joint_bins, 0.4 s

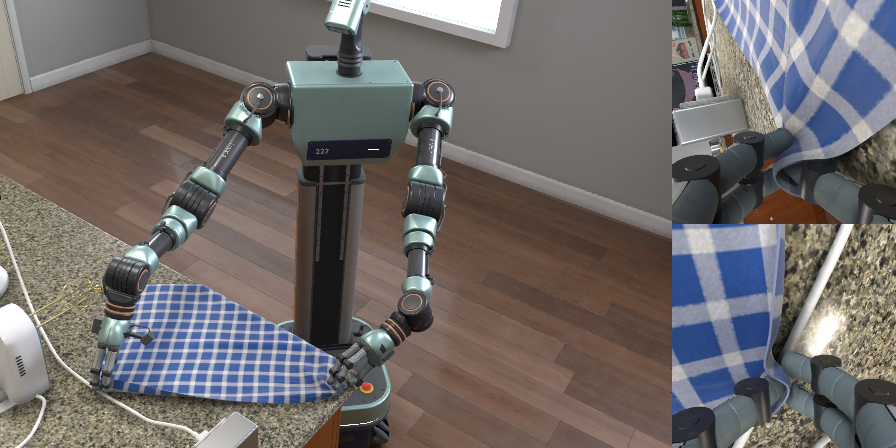R joints 47 34 47 17 -68 -10, 675 -615 942, 42 -28 -86, 87 -14 47, 0, tips 0 -6 147, 12 7 148, -12 8 148. L joints 56 -16 20 61 -45 -95, 736 -125 946, 43 -81 -40, -4 42 -90, 0, tips 0 7 145, 12 -3 147, -12 -2 147. Torso joints 739. Camera 1742 -362 2061, -81 17 -56, 17 98 6

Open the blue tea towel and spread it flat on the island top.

133 127 124 126 128 127 88 128 89 136 128 164 135 128 164 134 128 128 128 128 128 128 0 128 128 128 128 128 128 128 128 128 128
